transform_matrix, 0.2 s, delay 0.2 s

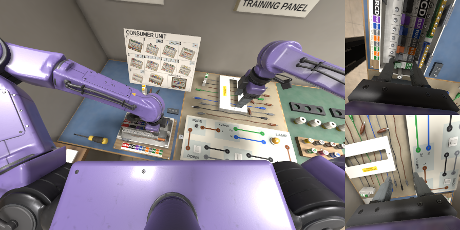R 401 -299 190, 0 0 -100, -98 19 0, 57. L 296 69 90, 0 0 -100, 98 -20 0, 44. Base. Head 0 64. Camera 112 0 619, 44 0 -90, -1 -100 0
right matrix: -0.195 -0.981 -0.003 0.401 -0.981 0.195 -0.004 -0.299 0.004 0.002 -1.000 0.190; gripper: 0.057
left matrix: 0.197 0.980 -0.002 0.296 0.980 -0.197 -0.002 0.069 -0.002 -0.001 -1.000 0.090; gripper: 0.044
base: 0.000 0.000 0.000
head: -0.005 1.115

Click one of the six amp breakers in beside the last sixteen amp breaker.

left matrix: 0.197 0.980 -0.002 0.296 0.980 -0.197 -0.001 0.069 -0.001 -0.001 -1.000 0.079; gripper: 0.034
